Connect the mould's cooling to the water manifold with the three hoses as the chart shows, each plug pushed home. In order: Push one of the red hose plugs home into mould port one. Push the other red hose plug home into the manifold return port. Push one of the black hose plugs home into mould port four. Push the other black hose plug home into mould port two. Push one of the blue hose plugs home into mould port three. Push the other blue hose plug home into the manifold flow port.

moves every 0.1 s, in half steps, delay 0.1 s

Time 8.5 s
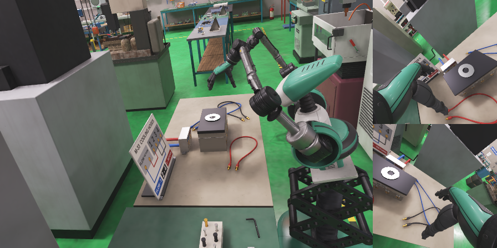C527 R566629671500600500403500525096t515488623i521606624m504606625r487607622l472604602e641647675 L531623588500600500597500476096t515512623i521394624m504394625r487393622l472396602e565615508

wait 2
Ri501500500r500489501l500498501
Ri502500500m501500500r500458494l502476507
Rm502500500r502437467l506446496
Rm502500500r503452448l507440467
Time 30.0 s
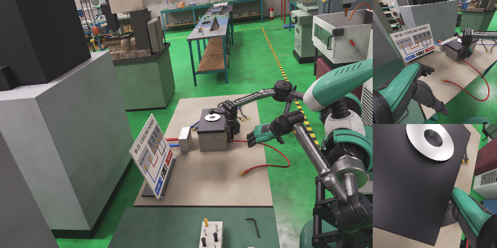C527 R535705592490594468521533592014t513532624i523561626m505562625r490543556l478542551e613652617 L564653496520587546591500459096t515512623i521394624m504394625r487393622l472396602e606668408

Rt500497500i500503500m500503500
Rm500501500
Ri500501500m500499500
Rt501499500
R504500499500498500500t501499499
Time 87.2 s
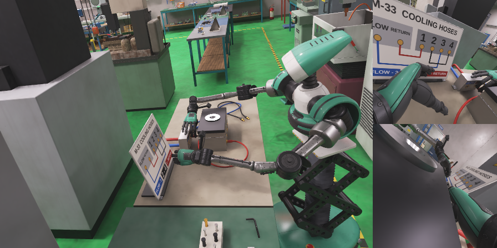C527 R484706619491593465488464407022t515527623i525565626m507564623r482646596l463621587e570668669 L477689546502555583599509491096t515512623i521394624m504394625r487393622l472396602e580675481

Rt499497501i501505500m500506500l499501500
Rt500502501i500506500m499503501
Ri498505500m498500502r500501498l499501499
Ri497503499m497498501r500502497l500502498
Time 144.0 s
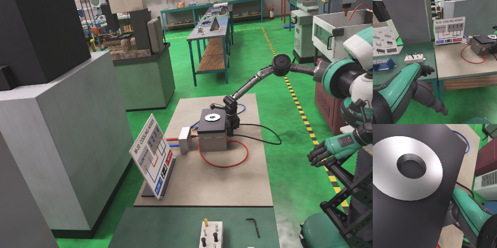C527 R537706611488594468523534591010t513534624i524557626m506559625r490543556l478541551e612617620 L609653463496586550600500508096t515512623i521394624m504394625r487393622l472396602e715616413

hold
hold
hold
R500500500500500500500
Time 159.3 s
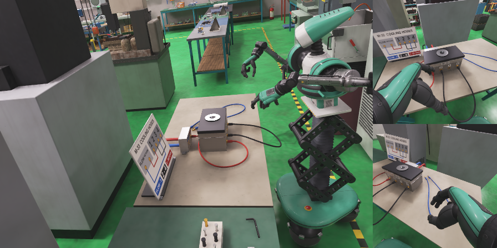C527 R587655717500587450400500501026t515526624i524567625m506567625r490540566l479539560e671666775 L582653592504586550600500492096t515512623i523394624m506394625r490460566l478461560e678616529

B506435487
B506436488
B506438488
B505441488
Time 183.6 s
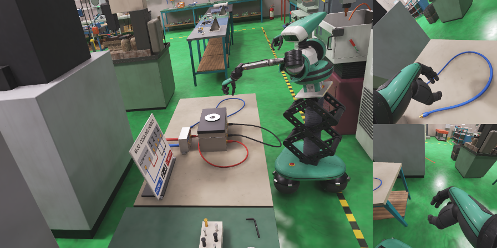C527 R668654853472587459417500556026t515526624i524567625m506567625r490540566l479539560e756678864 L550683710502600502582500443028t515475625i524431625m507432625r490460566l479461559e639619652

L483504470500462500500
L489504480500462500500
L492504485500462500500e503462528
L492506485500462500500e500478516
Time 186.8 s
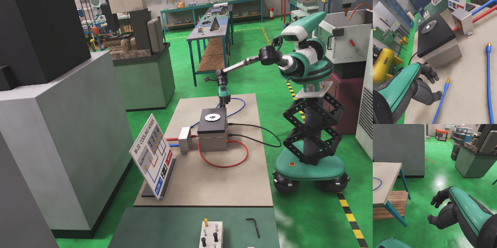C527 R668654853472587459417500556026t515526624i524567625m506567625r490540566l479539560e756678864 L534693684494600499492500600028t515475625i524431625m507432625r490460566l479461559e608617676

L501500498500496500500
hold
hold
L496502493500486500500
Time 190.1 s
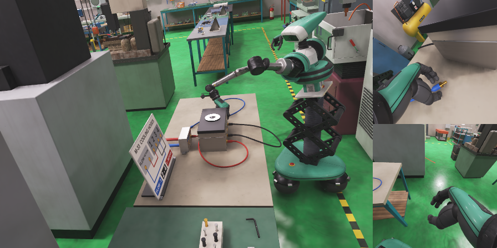C527 R668654853472587459417500556026t515526624i524567625m506567625r490540566l479539560e756678864 L532713680495600495427500569028t515475625i524431625m507432625r490460566l479461559e593633688

L501510498
L502510501
L500498500
hold
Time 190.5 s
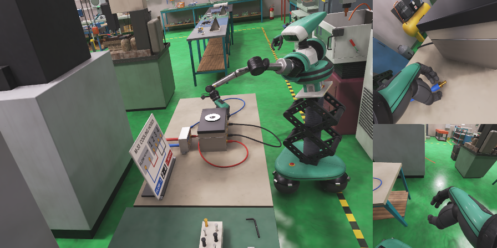C527 R668654853472587459417500556026t515526624i524567625m506567625r490540566l479539560e756678864 L532714680495600495427500569028t515475625i524431625m507432625r490460566l479461559e593634688

hold
hold
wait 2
Lt500495500i500504500m500504500
L501500502i500505500
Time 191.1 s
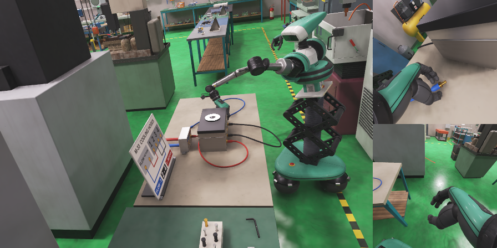C527 R668654853472587459417500556026t515526624i524567625m506567625r490540566l479539560e756678864 L532714680495600495427499569028t515475625i524432625m506432625r490460566l479461559e593634688

Lt500495500i499505500m500505500
L500500500t500495500i499505500m500504500
Lt500495500i500505500m500504500
Lt500495500i500505500m500504500
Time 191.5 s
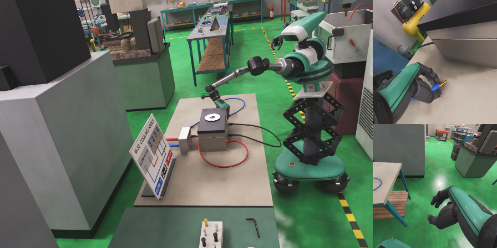C527 R668654853472587459417500556026t515526624i524567625m506567625r490540566l479539560e756678864 L532714680495600495427500569015t515468625i523438626m506438625r490460566l479461559e593634688

Lt500500499i500501500m500504501
Lt501491497i499504499m500503499
Lt502481494i499508497m499506497r500500497l500500498
Lt503473489i498513495m499510494l501500497
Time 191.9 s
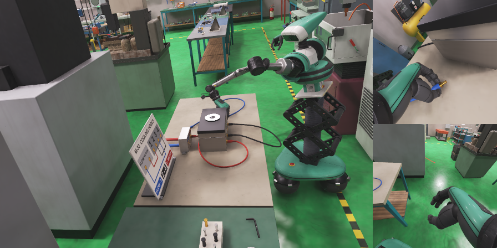C527 R668654853472587459417500556026t515526624i524567625m506567625r490540566l479539560e756678864 L532714680495600495427500569012t515467624i524440626m507440625r490460565l479461559e593634688

L500488500500502500500r500500497
L502460501500504500500t503475490i497514495m499512495r500500497l501499497
L510440503503510503500
L528450510507522504500r500500497l500500498
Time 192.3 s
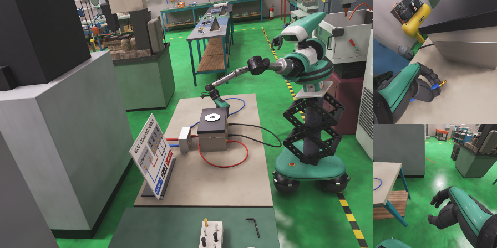C527 R668654853472587459417500556026t515526624i524567625m506567625r490540566l479539560e756678864 L532709680495600496429499570010t515465624i523440626m506440625r490460561l479460555e596630685

L546472515512530503500r500500497l500500498
L553490519512534503500
L552500521513536504500r499499498l500499498
L554504521513536504500
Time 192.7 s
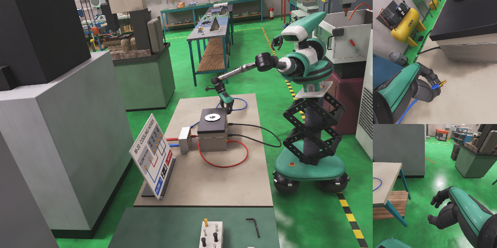C527 R668654853472587459417500556026t515526624i524567625m506567625r490540566l479539560e756678864 L542703683491599505446491584010t515465624i523440626m506440625r491460558l479460553e607625670

L554504521513536504500
L555502519512536503500t502476490r500499499l500499499
L553500519512536503500
L553500519512536503500
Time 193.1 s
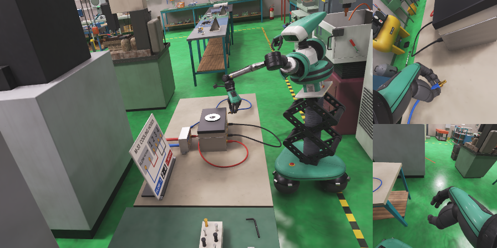C527 R668654853472587459417500556026t515526624i524567625m506567625r490540566l479539560e756678864 L553704687491598517470482594010t515465624i523440626m506440625r490459557l478459552e619620662

L553502517513534504500m500512494r500498499
L553502517513534504500
L550502516512532503500
L544500514510528503500
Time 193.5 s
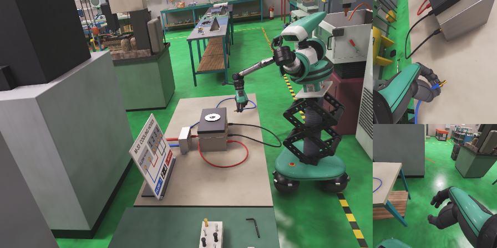C527 R668654853472587459417500556026t515526624i524567625m506567625r490540566l479539560e756678864 L565705691494596528495472596010t515465624i523440626m506440625r490457556l478458551e630614659

L536500512510524503500
L529500508508520502500
L521500506504514501500
hold
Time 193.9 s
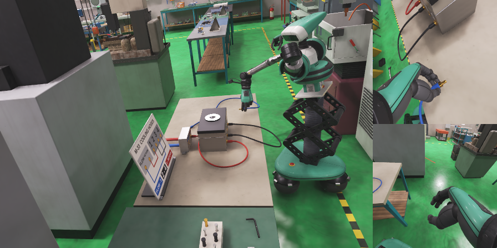C527 R668654853472587459417500556026t515526624i524567625m506567625r490540566l479539560e756678864 L572705693497594534512466593010t515465624i523440626m506440625r490457556l478459551e638611657

hold
hold
L500500500
hold
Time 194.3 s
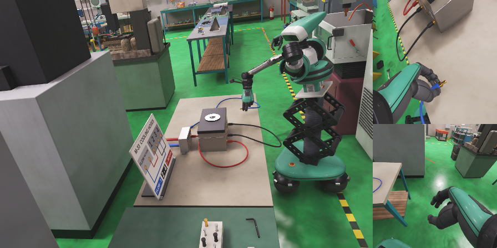C527 R668654853472587459417500556026t515526624i524567625m506567625r490540566l479539560e756678864 L573705693497594534513466593010t515465624i523440626m506440625r490457556l478459551e638611657

B499503500
B495508500
B491515500
L500502494502500501500 B488522500
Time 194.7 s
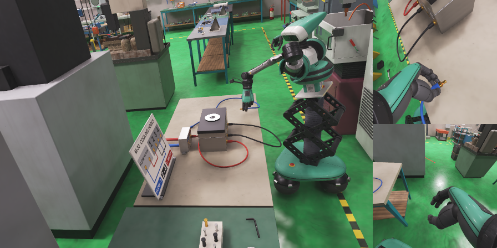C527 R667654851472586458417500556026t515526624i524567625m506567625r490540566l479539560e755678860 L573705690498594534513467593010t515465624i523440626m506440625r490457556l478459551e638611653

B485529500
B481534500
B479538500
B477542500
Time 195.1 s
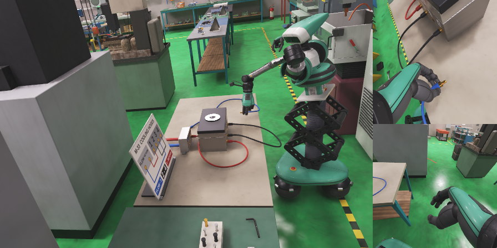C527 R665654834472587459417500556026t515526624i524567625m506567625r490540566l479539560e753678845 L570706674497594535513466593010t515465624i523440626m506440625r490457556l478459551e636611638

B475545500
B474546500
B475546500
B475545500
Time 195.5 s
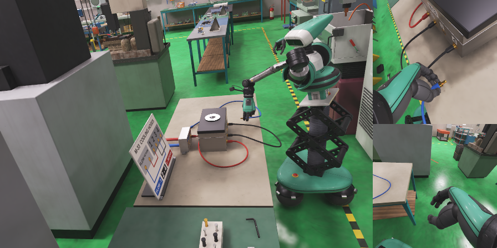C527 R662653812472587459417500556026t515526624i524567625m506567625r490540566l479539560e750678823 L568706652497594535513466593010t515465624i523440626m506440625r490457556l478459551e633611616

B476543500
Lt503474490 B478539500
B481535500
L501498502 B484530500
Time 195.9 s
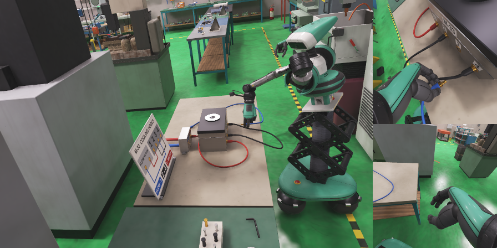C527 R660653793472587459417500556026t515526624i524567625m506567625r490540566l479539560e748678804 L565706633497594535513466593010t515465624i523440626m506440625r490457556l478459551e630611597

B487524500
B491517500
B494510500
hold
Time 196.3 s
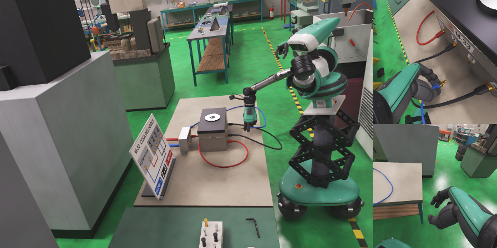C527 R659653784472587459417500556026t515526624i524567625m506567625r490540566l479539560e747678795 L564706624497594535513466593010t515465624i523440626m506440625r490457556l478459551e629611588

hold
hold
hold
hold
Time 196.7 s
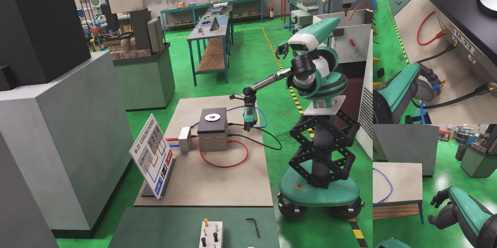C527 R659654785472587459417500556026t515526624i524567625m506567625r490540566l479539560e747678795 L564705625497594535513466593010t515465624i523440626m506440625r490457556l478459551e629611588

hold
hold
hold
L498498491
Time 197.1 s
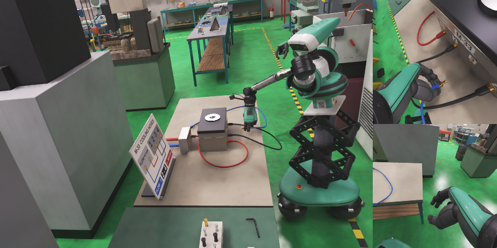C527 R659654784472587459417500556026t515526624i524567625m506567625r490540566l479539560e747678795 L564706625497594535513466593010t515465624i523440626m506440625r490457556l478459551e629611588

L499496481
L500496485
hold
hold
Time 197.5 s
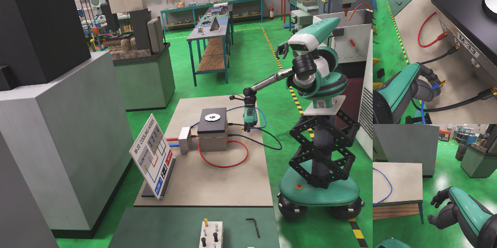C527 R659653784472587459417500556026t515526624i524567625m506567625r490540566l479539560e747678795 L564705622497594535513466593010t515465624i523440626m506440625r490457556l478459551e631611588

L500500500
L494500500501500498500
L470498504
L444496507499500496500
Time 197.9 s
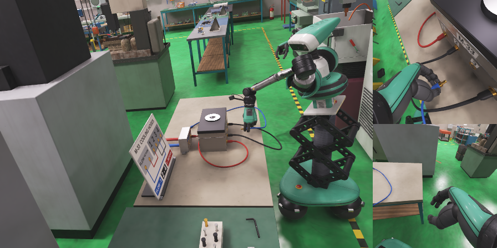C527 R659653784472587459417500556026t515526624i524567625m506567625r490540566l479539560e747678795 L561705623498594535513466593010t515465624i523440626m506440625r490457556l478459551e628612588

L431496510
L433498508
L446498506500500500500
L462498504
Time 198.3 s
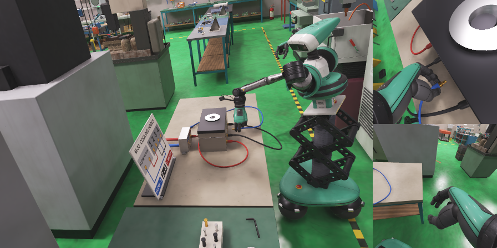C527 R659654784472587459417500556026t515526624i524567625m506567625r490540566l479539560e747678795 L548704624500594534512466593010t515465624i523440626m506440625r490457556l478459551e617619589

L481498503
hold
L500500500
hold
hold
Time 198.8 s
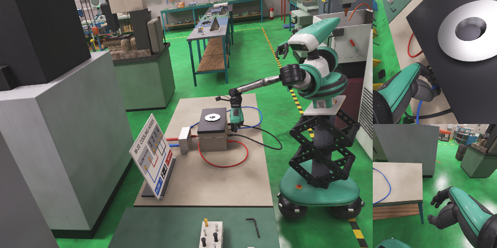C527 R659654784472587459417500556026t515526624i524567625m506567625r490540566l479539560e747678795 L545704625500594534512466593010t515465624i523440626m506440625r490457556l478459551e615621589

L498500501
L496500501
L491500502
L487498501
L487498501
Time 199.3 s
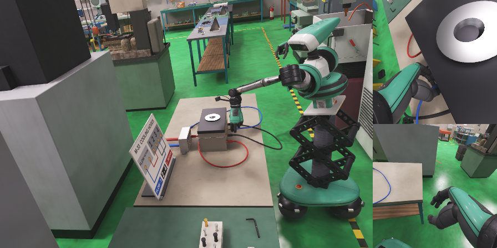C527 R659654784472587459417500556026t515526624i524567625m506567625r490540566l479539560e747678795 L544704625500594535512466593010t515465624i523440626m506440625r490457556l478459551e614622589

L490500499
hold
hold
hold
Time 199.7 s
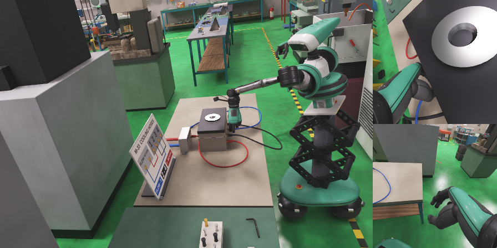C527 R659654784472587459417500556026t515526624i524567625m506567625r490540566l479539560e747678795 L542704625500594534512466593010t515465624i523440626m506440625r490457556l478459551e613623589

L494500500
L489500501
L485500502
L483500501500498500500
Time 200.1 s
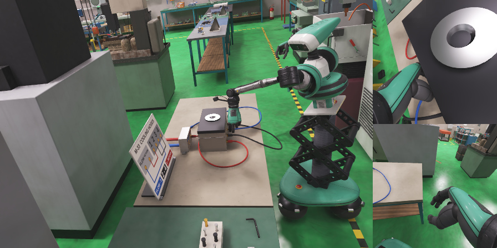C527 R659653784472587459417500556026t515526624i524567625m506567625r490540566l479539560e747678795 L541704625500594534512466593010t514465624i523440626m506440625r490457556l478459551e612624589

hold
L493500502
hold
Lt506474489
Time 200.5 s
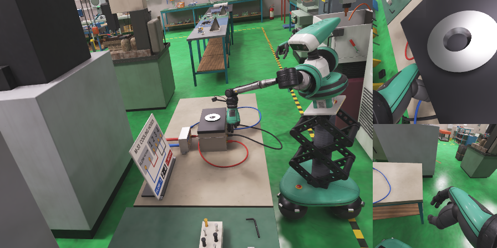C527 R659653784472587459417500556026t515526624i524567625m506567625r490540566l479539560e747678795 L540704625500594534511466593010t513465624i523441626m506440625r490457556l478459551e611625589

hold
hold
L498500499500500500500
hold
hold
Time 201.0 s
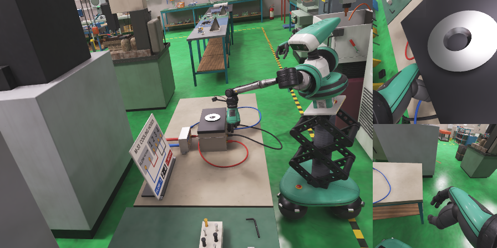C527 R659654784472587459417500556026t515526624i524567625m506567625r490540566l479539560e747678795 L540704625500594534511466593010t514465624i523441626m506440625r490457556l478459551e611624589

hold
L500500500
hold
hold
L498500499
L500500500
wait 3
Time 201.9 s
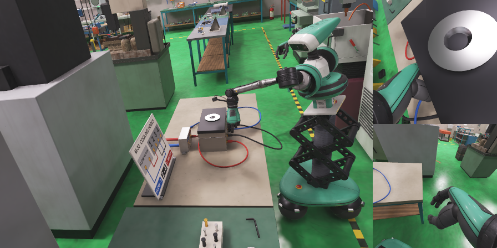C527 R659654784472587459417500556026t515526624i524567625m506567625r490540566l479539560e747678795 L540704625500594534511466593010t515465624i523441626m506440625r490457556l478459551e611624589

Lt504479492i499511496m499510495
Lt502492498i500504499m500504499
Lt500501500i500499500m500499500
Lt500501500i499499500
Lt500501500i499498500m500498500
Lt500501500i500498500m500498500
Lt500503500i500497500m500497500
Lm500499500
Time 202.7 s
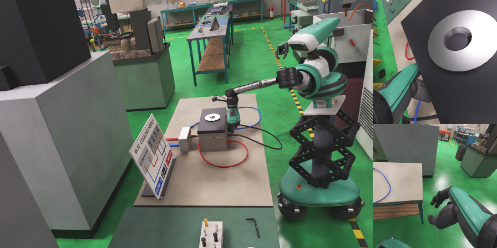C527 R659654784472587459417500556026t515526624i524567625m506567625r490540566l479539560e747678795 L540704625500594534511466593016t514468625i523437626m506437626r490457556l478459551e611624589

Lr500501502l500501501
Lr500504503l500501504
Li501500500r500501505l500501503
L511500499501502502500t501500500r500501503l501501505
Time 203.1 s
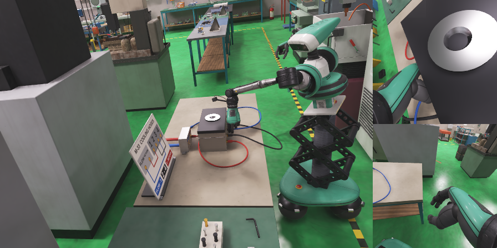C527 R659654784472587459417500556026t515526624i524567625m506567625r490540566l479539560e747678795 L540705625500594534511466593020t514471625i523436626m506436626r490460558l478460554e611624589

L523502498501502504500r500500502l501501504
L528502497501502504500r500499504l501501504
L526502497r500499504l500500502
L517500499r500500502
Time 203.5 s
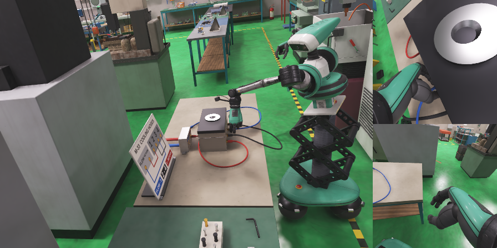C527 R659654784472587459417500556026t515526624i524567625m506567625r490540566l479539560e747678795 L545705625498594535513466593020t515471625i524436626m506436626r490459563l479461559e616620588

L506500500500500500500r500501501
Lr500501501
hold
Lt500497500i500504500m500503500r500500501
Lt500494500i500507500m500505500
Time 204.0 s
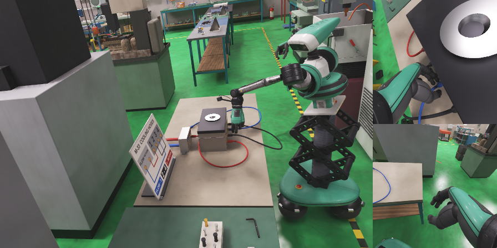C527 R659654784472587459417500556026t515526624i524567625m506567625r490540566l479539560e747678795 L546705625498594535513466593019t515470625i524436626m506436626r490460565l478461559e616620588

Lt500494500i500507500m500506500
Lt500494500i500507500m500506500
Lt500494500i500502499m500506500
L496500501t500498499m500506499
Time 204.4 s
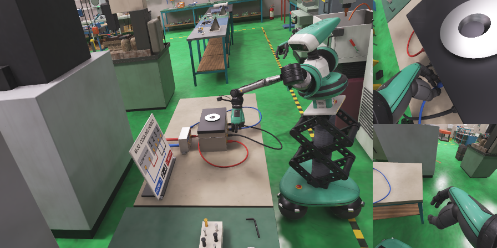C527 R659654784472587459417500556026t515526624i524567625m506567625r490540566l479539560e747678795 L546705625498594535513466593008t515466625i525441627m506444626r490460566l478461559e617620588

L489500501m500506500
L487500503m500506499
L485498502
L484498504t502480494i498509497m499507496r500500499
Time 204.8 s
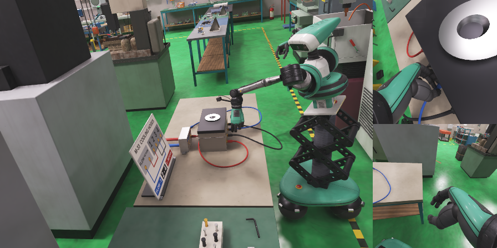C527 R659653784472587459417500556026t515526624i524567625m506567625r490540566l479539560e747678795 L545705625499594535513466593008t514468625i524442626m506449626r490460566l478461559e615621588

L482498503t505463484i496517493m498514491r500500497l501500498
L482498503t508451472i495523489m498521486
L481498503r500500497l501500497
L481500503r500500497
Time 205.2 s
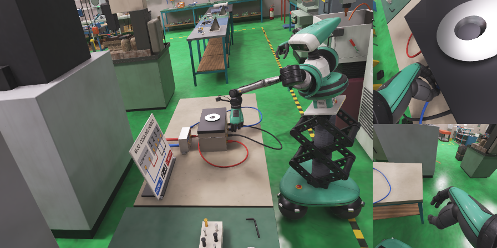C527 R659653784472587459417500556026t515526624i524567625m506567625r490540566l479539560e747678795 L545705625499594535513466593004t513465625i524443625m506449625r490460563l479461557e614622589

L479500502i495523489m498521486l500500498
L478498504t509453472r500500497l500500498
L478498504i495524489l500500498
L478500504m498522486r500499497l500499498
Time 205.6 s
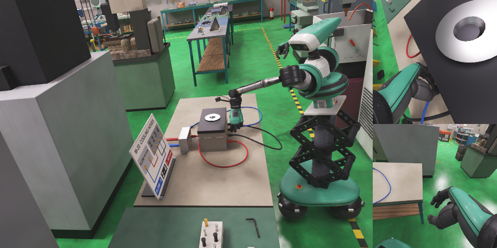C527 R660653784472587459417500556026t515526624i524567625m506567625r490540566l479539560e747678795 L544705625499594534513466593004t513465624i525443625m506449625r491460560l479460554e614622589

L480500505l500499498
L480500505i496524488r499499498l500499498
L478500504
Lr499499499l500499499
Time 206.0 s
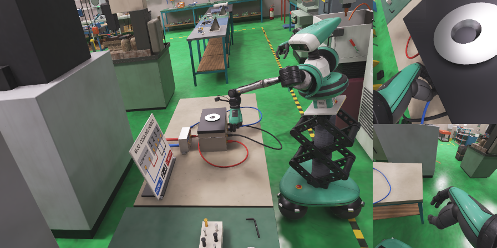C527 R660653784471587459417500556026t515526624i524567625m506567625r490540566l479539560e747678795 L543705625499594534513466593004t512465624i523443626m506449625r490459557l478459552e613623589

L476500506
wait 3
L475498508
hold
hold
L475496509
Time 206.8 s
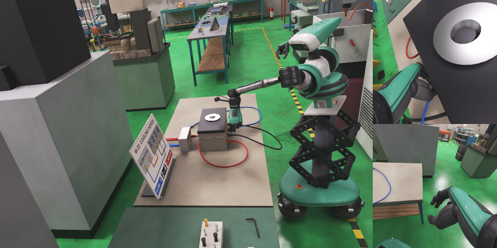C527 R660653784471587459417499556026t515526624i524567625m506567625r490540566l479539560e747678795 L543705625500594534513466593004t512465624i524443626m506449625r490458556l478458551e613623589

hold
hold
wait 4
L493500504501500502500t508456476i495522489m498520487r500499500
L492498508503500505500t505473489i498511495m499507494r500500503l500500501
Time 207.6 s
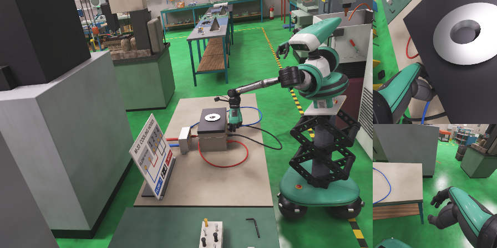C527 R660653784471587459417499556026t515526624i524567625m506567625r490540566l479539560e747678795 L543705625500594534512466593004t512465624i524443626m506449625r490458556l478458551e613623589

Lt503498498i498497499m500491499r500501504l501502506
L487496509t502509500i499491500m501486500r500501505l501502507
Lt503511500i500492499m502486500
Lt502510501i500494500r500500502l500501503
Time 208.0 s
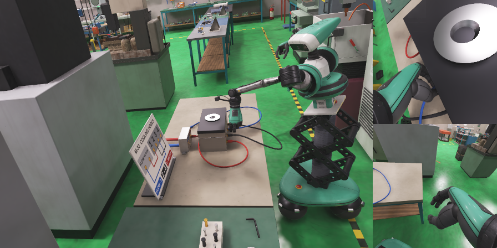C527 R659653784472587459418500557026t515526624i524567625m506567625r490540566l479539560e747678795 L542704626498594535513466593017t514468624i524435626m506437625r490459561l479460557e613623589

Lt500504501i499498500m500498501r500500502
Lt499500500i499500500r500500502
L502498499t500499500i500502500r500500502
L503498497m500501500r500500502
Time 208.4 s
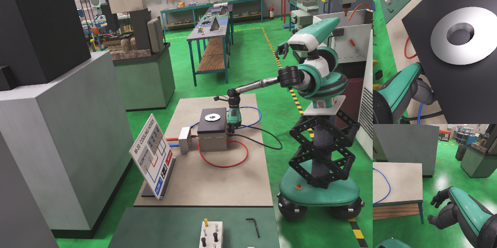C527 R659653784472587459417500556026t515526624i524567625m506567625r490540566l479539560e747678795 L542705626498594535513465593027t515474624i523432625m507432626r490459564l478461559e614622589

L503500497
Lr500501501
hold
L500498500
